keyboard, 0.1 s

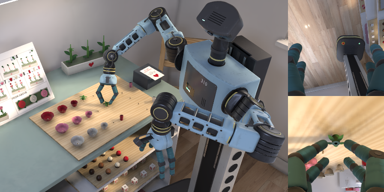R -93 1167 1473, -3 86 -50, 100 0 -6, 27, tips 19 -22 131, 19 21 131, -19 22 132, -19 -21 132. L 113 903 847, 0 100 0, -49 0 87, 112, tips 19 66 131, 19 -66 131, -19 -66 131, -19 66 131. Base. Camera 2012, 5 61 79, 100 -8 0

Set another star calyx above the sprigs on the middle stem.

R> f2 x1
